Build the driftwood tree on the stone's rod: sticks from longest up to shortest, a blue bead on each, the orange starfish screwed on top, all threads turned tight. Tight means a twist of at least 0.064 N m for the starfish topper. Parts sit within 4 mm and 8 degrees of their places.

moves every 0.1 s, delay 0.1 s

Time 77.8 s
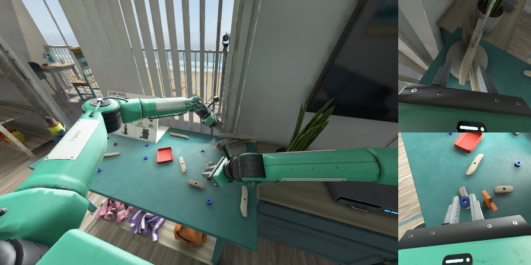C538 R506620335442569543560500580020e622556282 L531613403572569506508500400052e417558341 E517536

R525470534500519499500e501485497 L467500501501482500500
R525471534500520499500e499486499 L467502500501482501500
R524471533500519500500e496487501 L467502500500481501500
R525471533501519500500e494489502 L467502499500481501500e499485497
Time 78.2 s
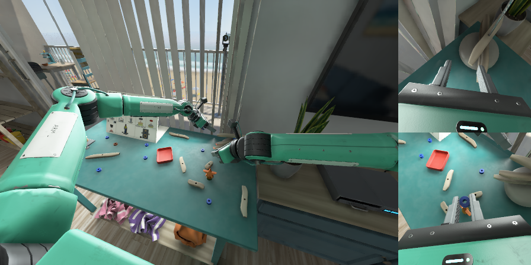C538 R518606351458570558581500559020e624548279 L517613404568569526536500407052e405547336 E517536

R526470533501520500500e492489504 L467504497500481501500e499491497
R526470532500520500500e489490506 L466506497500481501500e498499499
R526470532500519500500e487491508 L466507496500481501500e495508500
R527469533500519499500e485491509 L465508496500481501500e490520501
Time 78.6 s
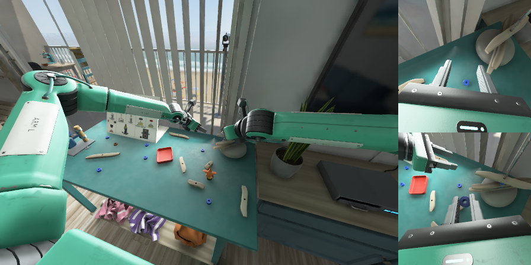C538 R529593366476569568594500533020e622540279 L502615404558569543560500420052e399536331 E517536

R526469533500519499500e482493512 L465507498500480501500e486531501
R526469532500520500500e480494514 L465507498500480500500e486535501
R526470531500519500500e478495515 L466506497501481500500e491529501
R525472528500518500500e477497516 L466506496501482500500e497519500
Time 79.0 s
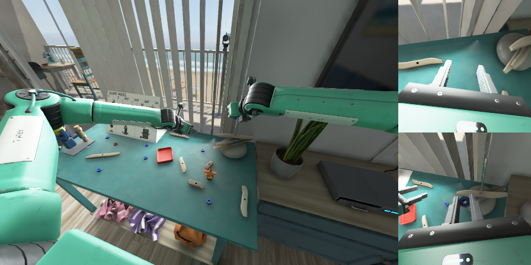C538 R542578383499570572600500501020e615530280 L485618404541569560583500444052e383548325 E517536

R522475524501516500500 L466506496500482500500e500512502
R517481518501512500500 L466506496500481501500e502509503
R510489510500508500500 L465506496500481501500e504507504
R505496504 L465506496500481500500
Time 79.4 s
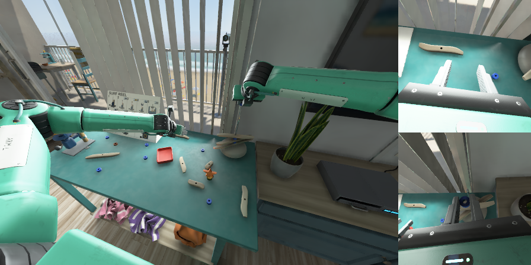C538 R549569391512570571599500484020e610527282 L472619403525569568594500465052e378551322 E517536

L465505496500481500500
R501500498 L465506495500481501500
L465506495500482501500
L465505495500482500500e506504506
